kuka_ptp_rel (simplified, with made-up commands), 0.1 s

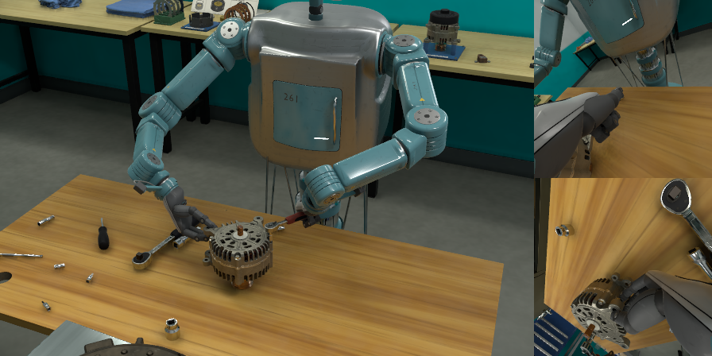R joints 52 34 -51 74 -79 61 -69, 562 -92 130, 13 99 1, 0 1 -100, 7, tips 19 38 123, 22 67 126, 4 53 121. L joints 82 27 -90 70 113 -84 -87, 461 138 101, -8 14 -99, 63 78 6, 0, tips 54 -100 78, 24 -43 56, 5 -40 53. Torso joints 288. Base. Camera 1671 512 958, -81 -33 -48, -38 93 -1

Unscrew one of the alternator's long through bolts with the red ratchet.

R: PTP_REL {A1 -0.02, A2 0.04, A3 -0.01, A4 0.13, A5 -0.04, A6 -0.04, A7 0.09}
R: GRIP(0.4)
L: PTP_REL {A1 0.56, A2 -3.61, A3 -0.62, A4 -7.15, A5 -1.64, A6 -4.41, A7 -8.56}
